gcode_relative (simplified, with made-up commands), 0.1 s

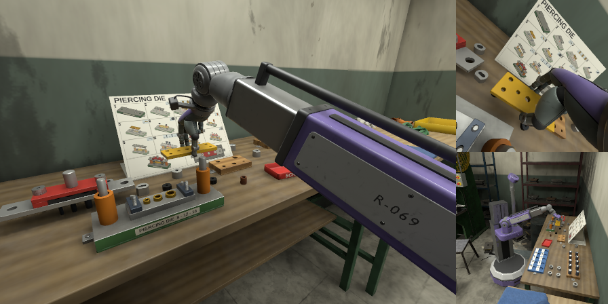R 466 539 130, 4 3 -100, 75 66 5, 51, tips 15 14 123, 23 80 123, 6 81 123, -8 28 64, -17 31 56. Base. Camera -104 337 323, 93 14 -33, 15 -99 0

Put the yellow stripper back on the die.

G91 G1 X-14.0 Y4.6 Z5.2 A0.0 B0.0 C0.0 S36.8
